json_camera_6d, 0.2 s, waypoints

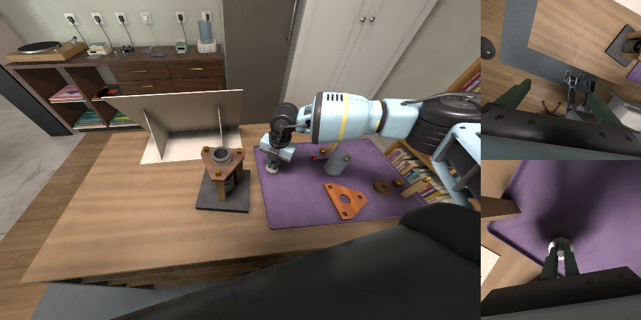R 123 20 607, 0 65 76, 86 39 -33, 12. L -343 44 122, 0 65 76, 97 -20 17, 110. Base. Camera 504, 0 -65 -76
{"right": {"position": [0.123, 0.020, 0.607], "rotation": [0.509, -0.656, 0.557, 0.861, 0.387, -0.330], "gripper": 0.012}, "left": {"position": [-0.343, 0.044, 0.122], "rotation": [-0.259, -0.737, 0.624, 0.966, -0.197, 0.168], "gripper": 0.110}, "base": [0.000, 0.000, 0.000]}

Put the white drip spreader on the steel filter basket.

{"right": {"position": [0.123, 0.005, 0.589], "rotation": [0.508, -0.656, 0.557, 0.861, 0.387, -0.330], "gripper": 0.000}, "left": {"position": [-0.343, 0.043, 0.122], "rotation": [-0.259, -0.737, 0.625, 0.966, -0.197, 0.168], "gripper": 0.110}, "base": [0.000, 0.000, 0.000]}
